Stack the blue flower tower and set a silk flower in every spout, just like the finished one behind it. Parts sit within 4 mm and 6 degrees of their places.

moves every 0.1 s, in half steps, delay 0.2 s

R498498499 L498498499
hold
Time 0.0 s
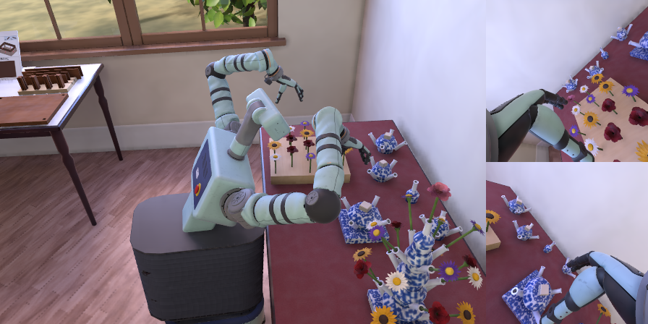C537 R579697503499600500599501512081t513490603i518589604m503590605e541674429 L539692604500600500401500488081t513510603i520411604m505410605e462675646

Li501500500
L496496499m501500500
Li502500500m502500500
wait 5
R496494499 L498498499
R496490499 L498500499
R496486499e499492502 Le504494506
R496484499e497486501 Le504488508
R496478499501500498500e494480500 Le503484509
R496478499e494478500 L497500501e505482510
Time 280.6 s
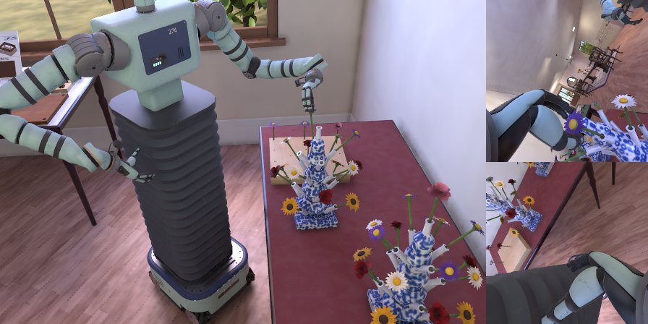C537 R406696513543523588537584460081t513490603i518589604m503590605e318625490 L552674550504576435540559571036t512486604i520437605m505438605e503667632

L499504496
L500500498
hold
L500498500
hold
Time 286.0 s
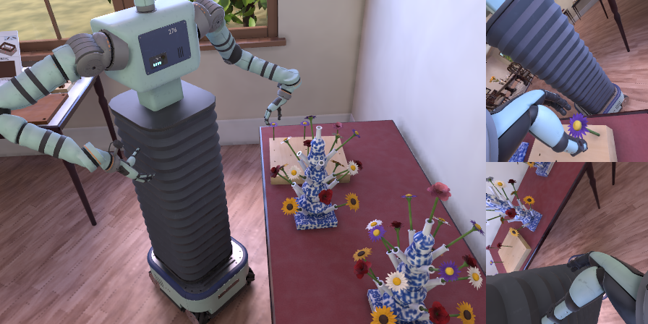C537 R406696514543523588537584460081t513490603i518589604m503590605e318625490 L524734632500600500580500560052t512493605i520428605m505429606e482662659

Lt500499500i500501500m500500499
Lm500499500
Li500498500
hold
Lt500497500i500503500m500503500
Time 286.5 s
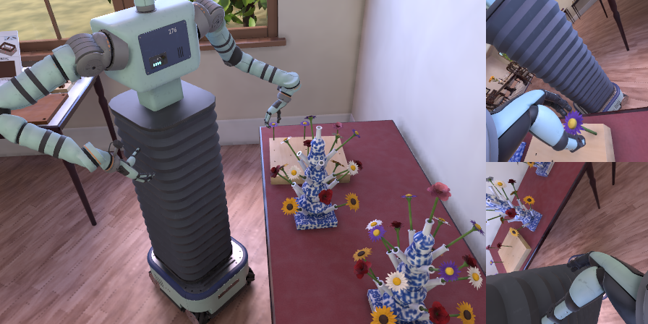C537 R406696514543523588537584460081t513490603i518589604m503590605e318625490 L524736632500600501580500560049t513491605i520430605m505430605e482662658

Lt500495500i500505500m500505500
Lm500505500
Lt500495500i500505500m500505500
Lt500496500i500505500m500505500
Lt500501500i500505500m500501500
Lt500497500i500501500m500501500
Lt501491499i499503500m500503499
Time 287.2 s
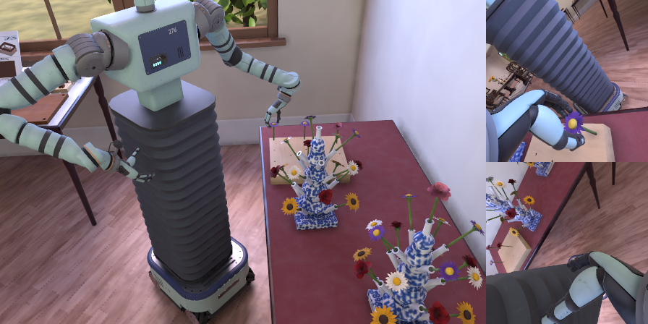C537 R406696514543523588537584460081t513490603i518589604m503590605e318625490 L524736632500600501580500560039t513487605i520436606m505436606e482662659

Lt501485497i499504499m500506498
Lt501485497i499506499
L500496498t501485497i499508498m500508498
L500490498
L500482498
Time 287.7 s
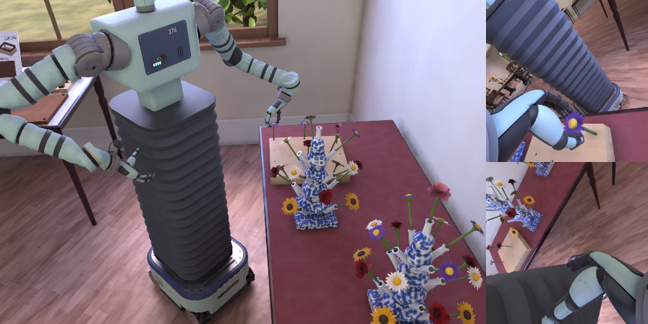C537 R406696514543523588537584460081t513490603i518589604m503590605e318625490 L524736632500600501580500560037t513485604i520436606m505436605e482662659

L500476500
L500470500
L500468500e497490514
L500466498e497490514
L500454498e499480520
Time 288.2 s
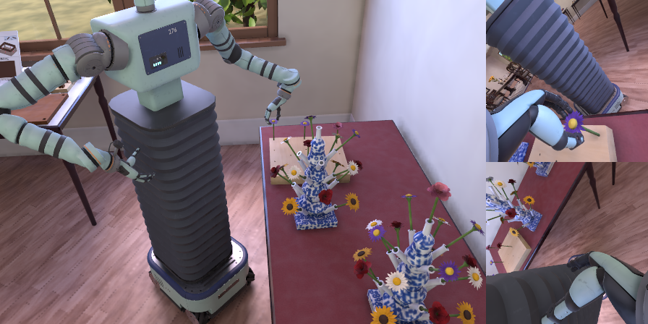C537 R406696514543523588537584460081t513490603i518589604m503590605e318625490 L524730632500600501580499560036t513485604i520437605m505436605e481659662

L501440496500500500500
L498426483501504496500
L494414464502508490500
L490410448503510488500
L486414435503510486500e519472517
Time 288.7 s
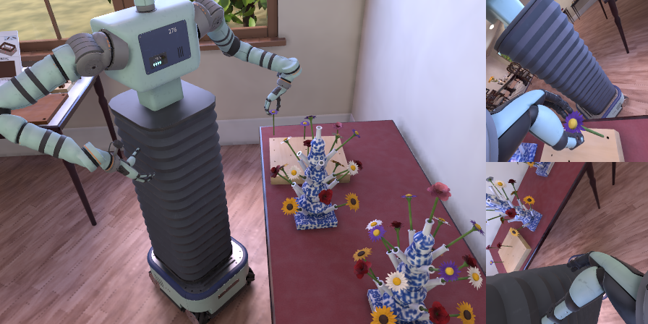C537 R406696514543523588537584460081t513490603i518589604m503590605e318625490 L524714630503600502581496559036t513485604i520437605m505436605e481651670

L484420426503512486500e529478507
L485424423503512488500e543478500
L486426421503510488500e556478490
L485430416503510486500
L485434414503512486500
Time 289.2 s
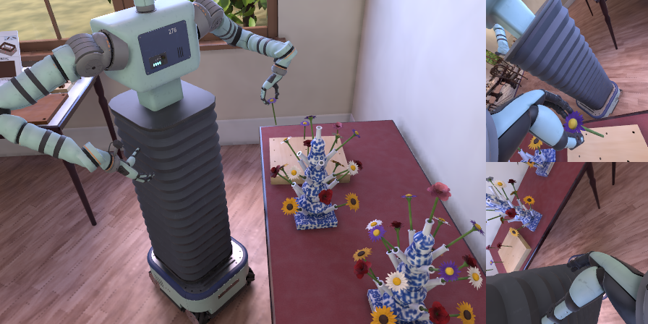C537 R406696514543523588537584460081t513490603i518589604m503590605e318625490 L521692611517598505585482549036t513485604i520437605m505436605e490644672

L486436412503512488500
L482438410501510488500e593480438
L483442408501510486500e592482421
L483446406503510486500e594480405
L484448404503510486500e588480389
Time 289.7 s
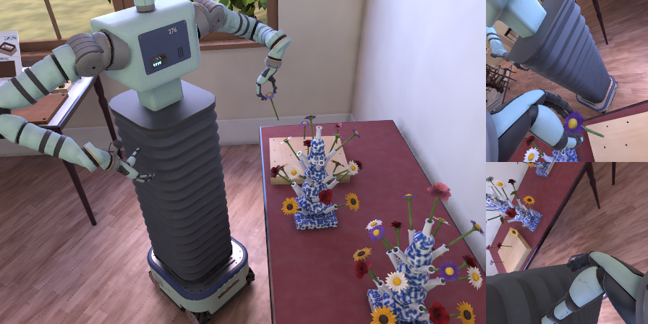C537 R406696514543523588537584460081t513490603i518589604m503590605e318625490 L517675588531595507586469539036t513485604i520437605m505436605e516637658

L482454401501512486500e576484376
L483458399501512488500e562484367
L481462397503510488500e547484359
L482466395503512486500e533482360
L482474395501512486500e516482364
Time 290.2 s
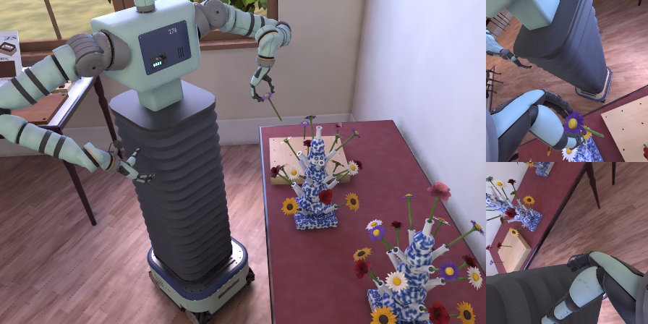C537 R407696513543523588537584460081t513490603i518589604m503590605e318625490 L513663561544589508585456529036t513485604i520437605m505436605e536631624

L482480395501512486500e502484369
L484488394501512486500e488488376
L486496394501510486500e476494383
L494510396502510484500e465506395
L502524406501512486500
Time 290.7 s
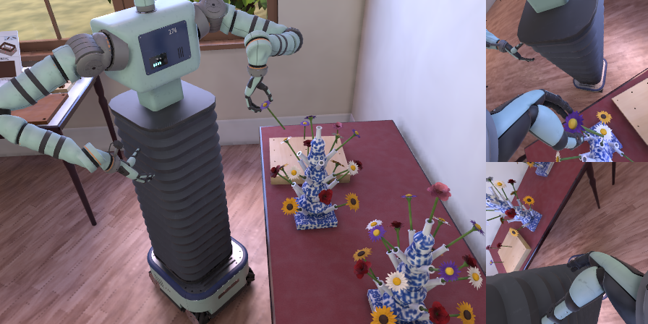C537 R407696513543523588537584460081t513490603i518589604m503590605e318625490 L510658532556582506581444518036t513485604i520437605m505436605e537627589

L512530439500510490500
L520532476497506493500
L517520496
L510508502
hold
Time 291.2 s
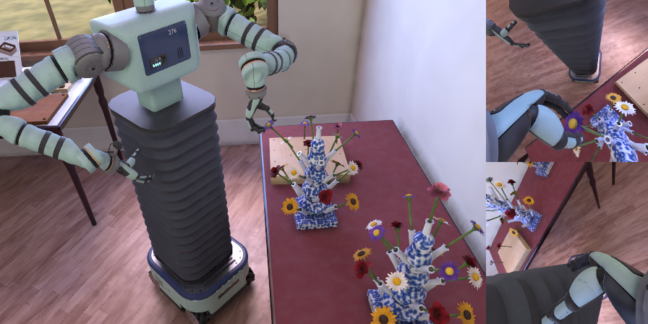C537 R406696513543522588537584461081t513490603i518589604m503590605e318625490 L513666515564577504576436511036t513485604i520437605m505436605e530633578

hold
hold
L502500500t500486497i500508499
L505504503
L511510505500500498500
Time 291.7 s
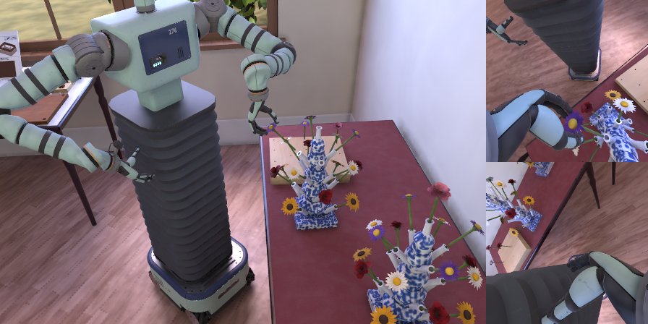C537 R406696513543523588537584460081t513490603i518589604m503590605e318625490 L514666515564577503576436511036t513485604i520437605m505436605e530633578

L516516504
L519524505
L526528504e488532516
L524526504
L522522503
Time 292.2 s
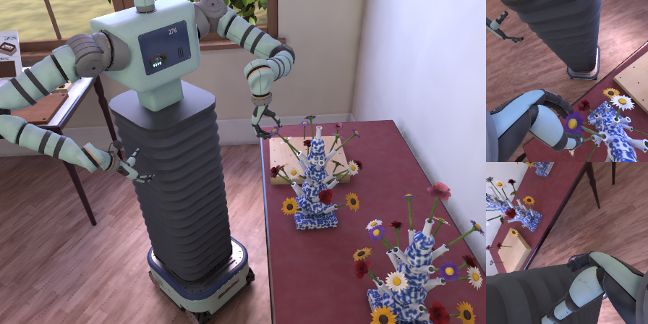C537 R406696513543523588537584460081t513490603i518589604m503590605e318625490 L518672515565576503576435511036t512485604i521437605m505437605e528639581

L516514504
L509508504
L505504503498502500500
Lt502486498
hold
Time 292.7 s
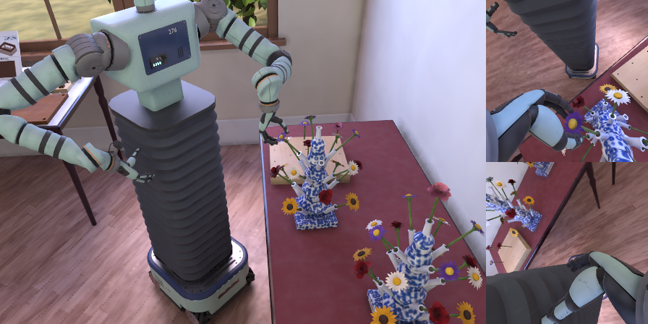C537 R406696513543522588537584460081t513490603i518589604m503590605e318625490 L522677515565576503576436511036t512485604i521437605m505437605e527642583

hold
hold
hold
L501498504
hold
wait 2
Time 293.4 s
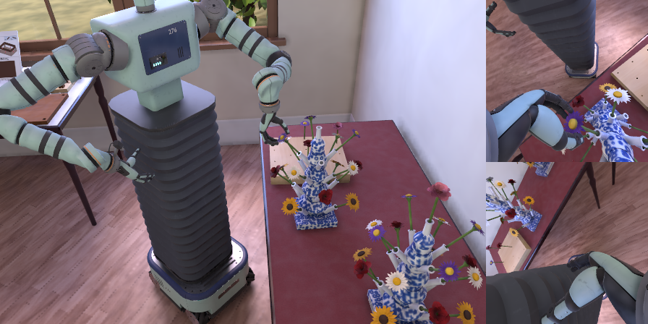C537 R406696513543522588537584460081t513490603i518589604m503590605e318625490 L522677515565576502576435511036t512486604i521437605m505437605e527642583

L499496504498496500500t501493499i499504499m500503499
Lt500499500i500501500m500501500
L501498502498498500500t500501500i500499500m500499500
L501498502t500501500i500498500m500498500
Lt500502500i500497500m500497500
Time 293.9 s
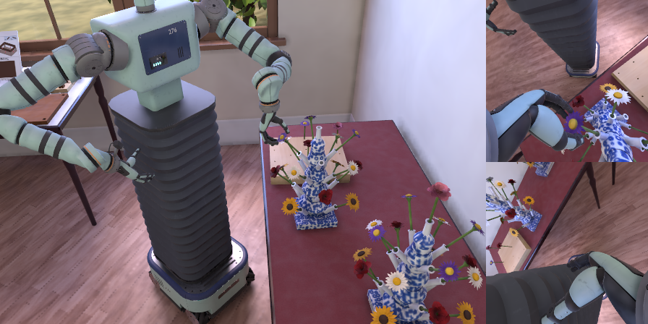C537 R406696513543522588537584460081t513490603i518589604m503590605e318625490 L522677516565576503575435513038t512487604i521437605m505436605e527643583

Lt500503500i500497500m500497500
Lt500508500i500492500m500492500
Lt500510500i499489500m500490500
Lm500491500
hold
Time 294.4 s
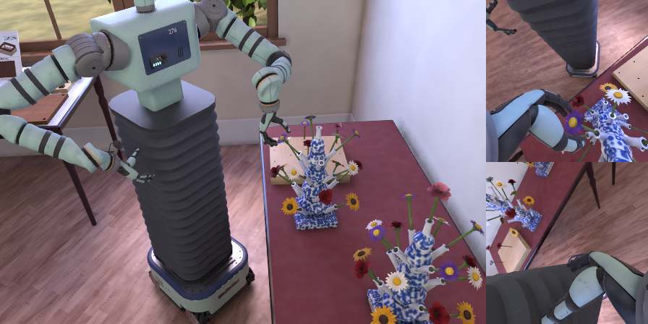C537 R406696513543522588537584460081t513490603i518589604m503590605e318625490 L522677515565576503575435513053t512494605i521428606m505428605e527643583

hold
Lt501500500
hold
L493490503
L485480503
L476468507500498502500
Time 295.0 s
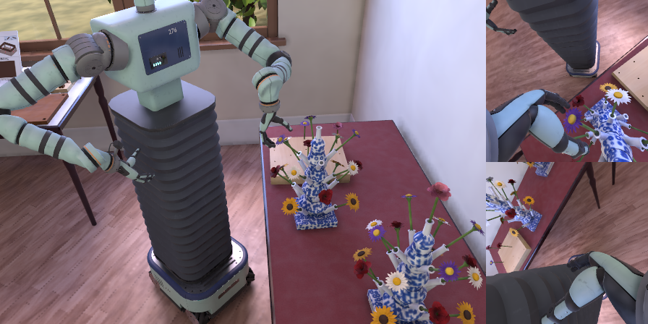C537 R406696513543522588537584460081t513490603i518589604m503590605e318625490 L522676515565576503575435513063t513498605i520423605m505423605e527642583

L466456515499498506500
L473470543498498510500
L488496579498494516500e520510571
L501516601498492518500e514528600
L512526606498494518500e505532610
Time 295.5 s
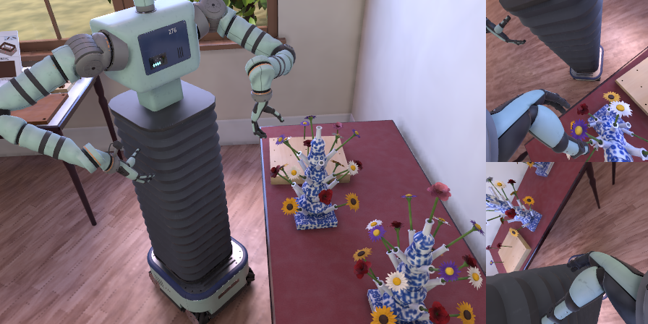C537 R406696513543522588537584461081t513490603i518589604m503590605e318625490 L515670524559580503579441516062t513498605i520423605m505423605e532639590

L517532603499494520500
L518536599499494520500
L518538597500494518500
L519538595500494518500e465520613
L519538595498494518500e456518609
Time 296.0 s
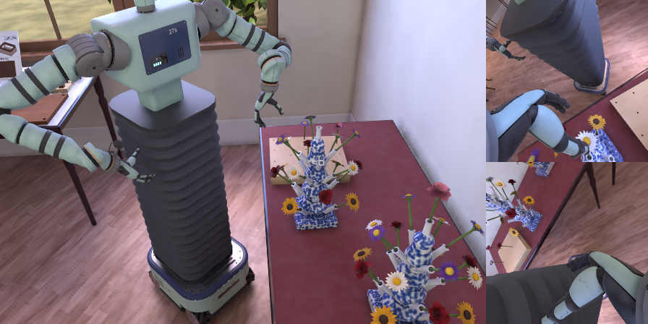C537 R407696513543523588537584460081t513490603i518589604m503590605e318625490 L518680552544590503587456523062t513498605i520423605m505423605e529646622

L519538595498492518500e451510604
L521538595500492518500e449502595
L521538593500494516500e449496585
L521540593498494516500e447496576
L521540593498494518500e450494566
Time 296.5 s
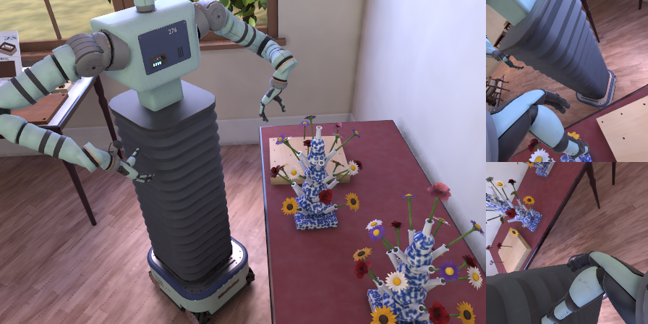C537 R406696513543523588537584460081t513490603i518589604m503590605e318625490 L522691578527596503592473529062t513498605i520423605m505423605e514649649

L522540591500494518500e454492555
L522540591500494516500e459492544
L522540591500494516500e463494534
L522540591498494518500
L521536579498494516500
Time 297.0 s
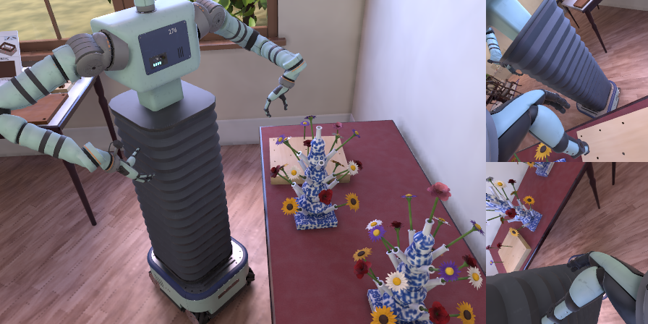C537 R406696513543523588537584460081t513490603i518589604m503590605e318625490 L527703603510599501593490535062t513498605i520423605m505423605e501647664

L516528563499496512500
L511518542501498506500
L506508518501500502500
hold
L500498498502500500500
